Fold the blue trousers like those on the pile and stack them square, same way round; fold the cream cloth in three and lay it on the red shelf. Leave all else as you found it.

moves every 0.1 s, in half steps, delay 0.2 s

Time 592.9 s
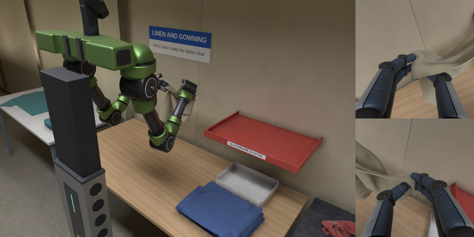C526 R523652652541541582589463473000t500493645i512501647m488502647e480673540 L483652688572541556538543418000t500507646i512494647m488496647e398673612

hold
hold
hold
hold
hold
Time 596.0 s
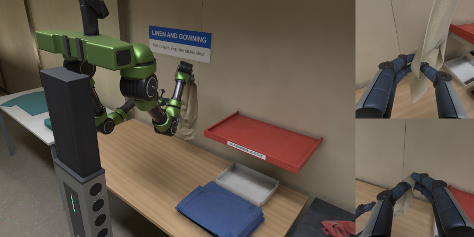C526 R521629664549546574587473459000t500493645i512501647m488502647e484661560 L496677669585535539540503409000t500507646i512494647m488496647e391680596

R497490503500502500500 L510502487
hold
hold
hold
hold
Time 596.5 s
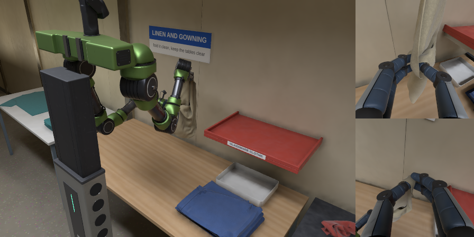C526 R520627665550547573586473458000t500493645i512501647m488502647e484659562 L498677666586534537540499408000t500507646i512494647m488496647e391680596

hold
hold
hold
hold
hold
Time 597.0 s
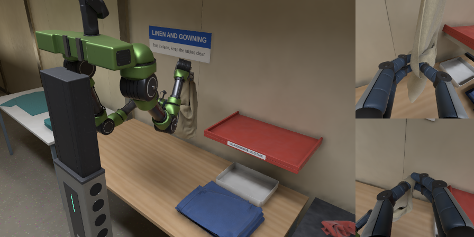C526 R520627665550547573586473458000t500493645i512501647m488502647e484659562 L498677666586534537539499408000t500507646i512494647m488496647e391680596

hold
hold
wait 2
Lt500472482i500522488m500522487
Lt500486490i500509494m500509493
Lt500508498i500490499m500489499
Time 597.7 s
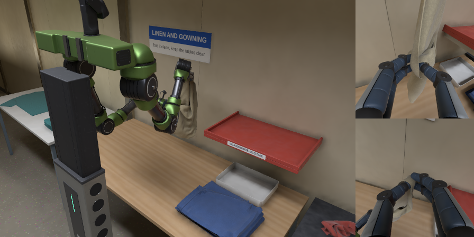C526 R520627665550547573586473458000t500493645i512501647m488502647e484659562 L498677666586534537539499408000t500507646i512494647m488496647e391680596

Lt500521500i500479500m500480500
Lt500523501i500477501m500476501
Lt500516501i500484501m500483501
Lt500506500i500494500m500493500
Lt500501500
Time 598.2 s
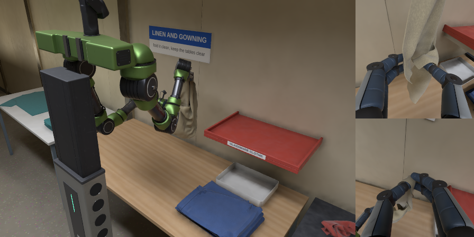C526 R520627665550547573586473458000t500493645i512501647m488502647e484659562 L498677666586534537539499408038t500528645i512473647m488474647e391680596

hold
hold
hold
hold
hold
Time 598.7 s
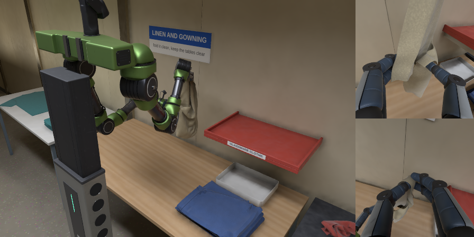C526 R520627665550547573586473458000t500493645i512501647m488502647e484659562 L498677666586534537539499408040t500529646i512472647m488472647e391680596

hold
hold
L496496495
L492492494
L485494492
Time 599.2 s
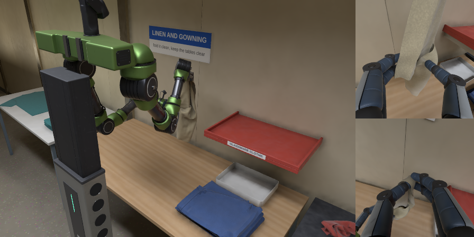C526 R520627665550547573586473458000t500493645i512501647m488502647e484659562 L498677666586534537539499408040t500529646i512472647m488472647e391680596

L480496488
L474500488
L471500485
L469504485
L470506483
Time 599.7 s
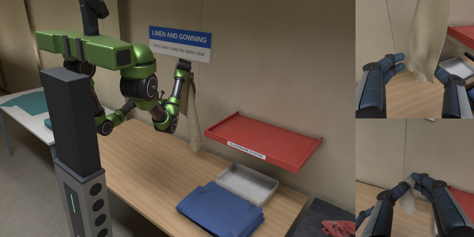C526 R520627665550547573586473458000t500493645i512501647m488502647e484659562 L494677664586534537539499408040t500529646i512472647m488472647e388681593

L471506485
L471508485
L470506486
L469508485502500499500
L467508486
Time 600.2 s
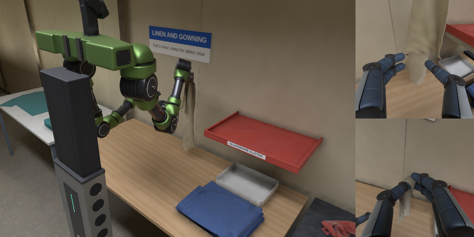C526 R520627665550547573586473458000t500493645i512501647m488502647e484659562 L488679662586534537540499408040t500529646i512472647m488472647e385682589

L468506488
L468508488502500499500
L470508489
L470510489502500499500
L470510489502500499500
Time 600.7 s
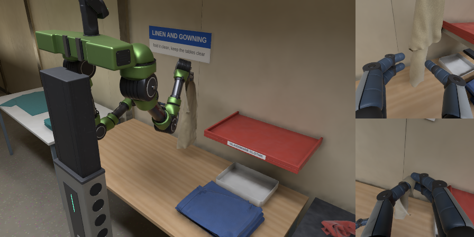C526 R520627665550547573586473458000t500493645i512501647m488502647e484659562 L481680660587533537539500408040t500529646i512472647m488472647e381682584

L470510489
L470508489503500497500
L471508491
L474506491
L479506491
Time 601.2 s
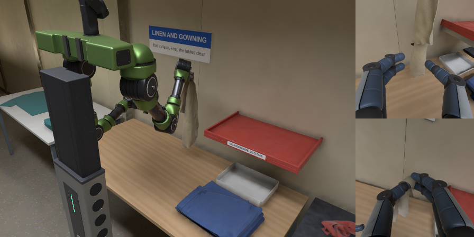C526 R520627665550547573586473458000t500493645i512501647m488502647e484659562 L475683658587531538540500408040t500529646i512472647m488472647e378683579

L485504495
hold
hold
hold
hold
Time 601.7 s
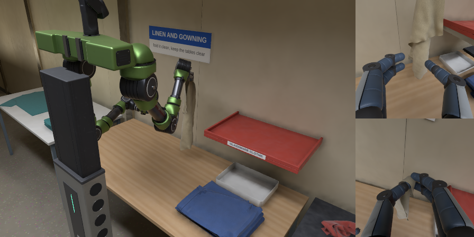C526 R520627665550547573586473458000t500493645i512501647m488502647e484659562 L472684657587531538540501408040t500529646i512472647m488472647e377683577

hold
hold
hold
hold
hold
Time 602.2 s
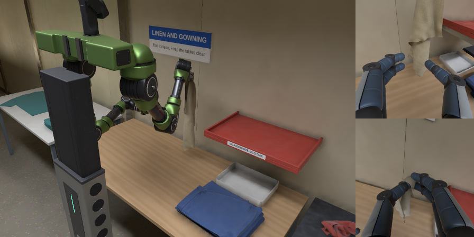C526 R520627665550547573586473458000t500493645i512501647m488502647e484659562 L472684657587531538540501408040t500529646i512472647m488472647e377683577

hold
hold
hold
hold
hold
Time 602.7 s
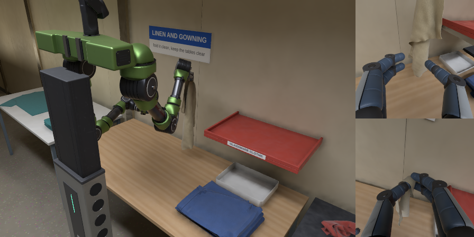C526 R520627665550547573586473458000t500493645i512501647m488502647e484659562 L472684657587531538540501408040t500529646i512472647m488472647e377683577

hold
hold
hold
hold
hold
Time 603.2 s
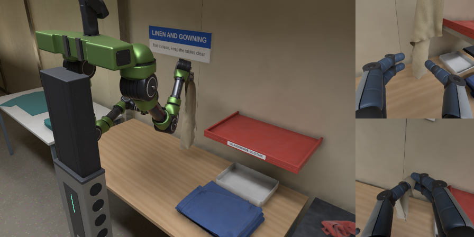C526 R520627665550547573586473458000t500493645i512501647m488502647e484659562 L472684657587531538540501408040t500529646i512472647m488472647e377683577

hold
hold
hold
hold
hold
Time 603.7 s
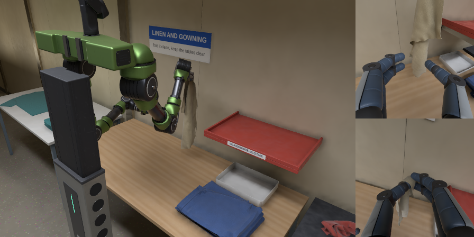C526 R520627665550547573586473458000t500493645i512501647m488502647e484659562 L472684657587531538540501408040t500529646i512472647m488472647e377683577

hold
hold
hold
hold
hold
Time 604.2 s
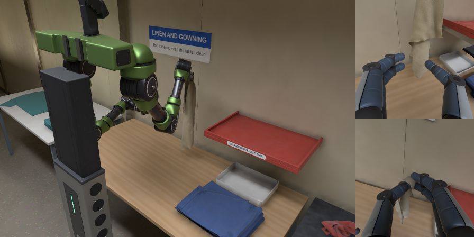C526 R520627665550547573586473458000t500493645i512501647m488502647e484659562 L472684657587531538540501408040t500529646i512472647m488472647e377683577

hold
hold
hold
hold
hold
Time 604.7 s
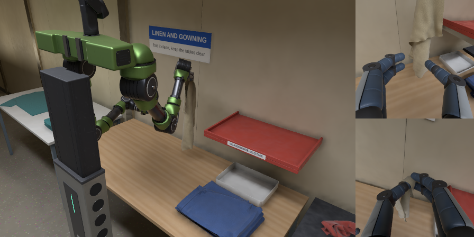C526 R520627665550547573586473458000t500493645i512501647m488502647e484659562 L472684657587531538540501408040t500529646i512472647m488472647e377683577

hold
hold
hold
hold
hold
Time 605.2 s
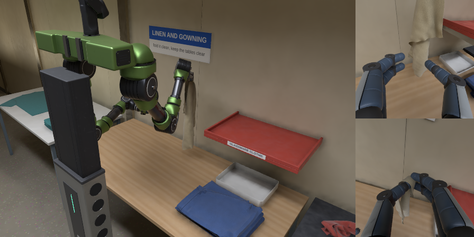C526 R520627665550547573586473458000t500493645i512501647m488502647e484659562 L472684657587531538540501408040t500529646i512472647m488472647e377683577

hold
hold
hold
hold
hold
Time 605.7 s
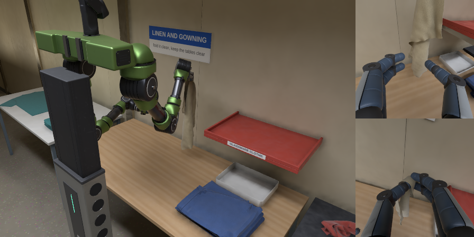C526 R520627665550547573586473458000t500493645i512501647m488502647e484659562 L472684657587531538540501408040t500529646i512472647m488472647e377683577

hold
hold
hold
hold
hold
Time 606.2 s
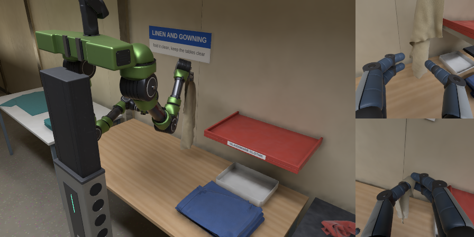C526 R520627665550547573586473458000t500493645i512501647m488502647e484659562 L472684657587531538540501408040t500529646i512472647m488472647e377683577

hold
hold
hold
hold
hold
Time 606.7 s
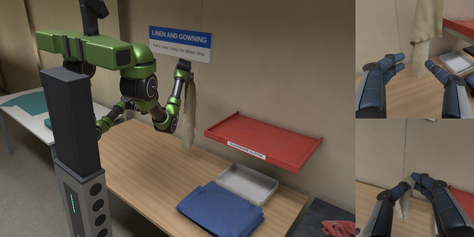C526 R520627665550547573586473458000t500493645i512501647m488502647e484659562 L472684657587531538540501408040t500529646i512472647m488472647e377683577

hold
hold
hold
hold
hold
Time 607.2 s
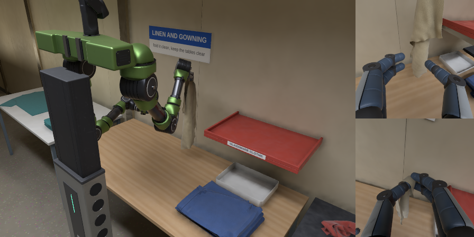C526 R520627665550547573586473458000t500493645i512501647m488502647e484659562 L472684657587531538540501408040t500529646i512472647m488472647e377683577

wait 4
L502496493
L507494489500498500500
L513490484500496500500
L517486480498494501500
L522482476498494501500
L525480474498492501500
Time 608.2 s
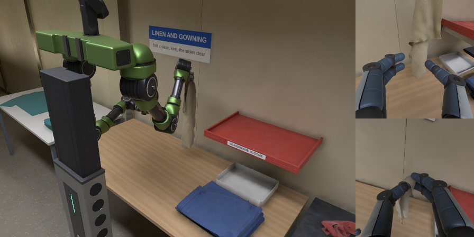C526 R520627665550547573586473458000t500493645i512501647m488502647e484659562 L474683656586532539541500409040t500529646i512472647m488472647e376683576

L526480472498492501500
L526480472498490501500
L528482471498490501500
L528482471497490503500
L528482471498490504500
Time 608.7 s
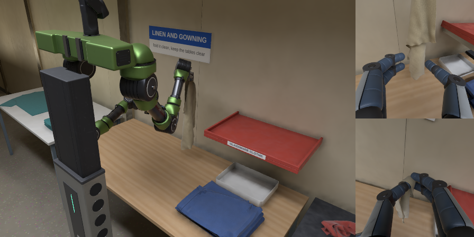C526 R520627665550547573586473458000t500493645i512501647m488502647e484659562 L479679651583533544547500412040t500529646i512472647m488472647e375683574

L528480471498488504500
L529482473498486504500
L529482473497486503500
L532486476496486501500
L534486479494486500500
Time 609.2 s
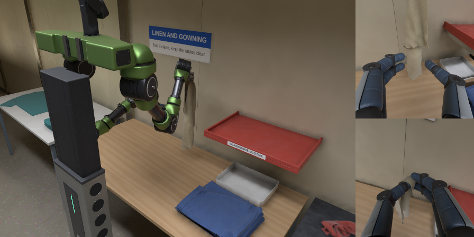C526 R520627665550547573586473458000t500493645i512501647m488502647e484659562 L485676646578537551555500416040t500529646i512472647m488472647e374683574

L537490485493486498500
L539492490492486496500
L540494498492486496500
L539494503492488496500
L538494507493488498500
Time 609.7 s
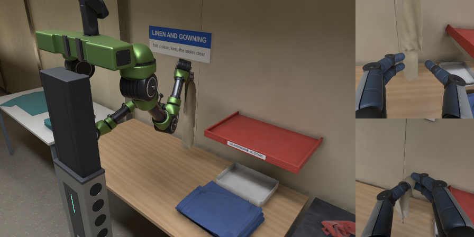C526 R520627665550547573586473458000t500493645i512501647m488502647e484659562 L493674643573539557563495423040t500529646i512472647m488472647e376683577

L536496511492488499500
L534498516493490498500
L534502518
L531506521
L529510522
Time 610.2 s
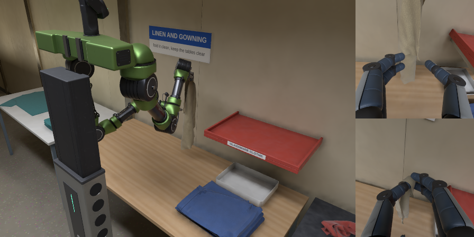C526 R520627665550547573586473458000t500493645i512501647m488502647e484659562 L501674646569541560569490428040t500529646i512472647m488472647e383682581

L527514522
L524516522
L522516520
L520516517
L516512515
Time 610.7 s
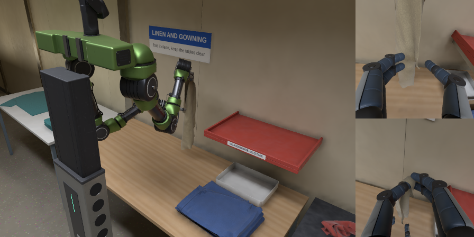C526 R520627665550547573586473458000t500493645i512501647m488502647e484659562 L507677651569541560569490428040t500529646i512472647m488472647e388682584

L512510511
hold
hold
hold
hold
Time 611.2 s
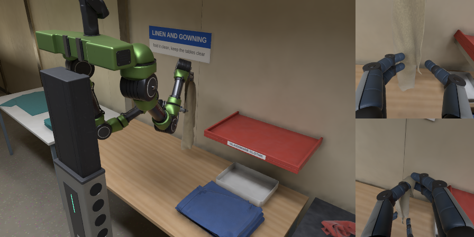C526 R520627665550547573586473458000t500493645i512501647m488502647e484659562 L509679654569541560569490428040t500529646i512472647m488472647e390681586

L502498499t500495500i500505500m500505500
L504496499
L508496501t500495500i500505500m500505500
L508496501t500495500i500505500m500505500
L510496502t500495500i500505500m500505500
L508496501t500495500i500505500m500505500
L506496500t500495500i500505500m500505500
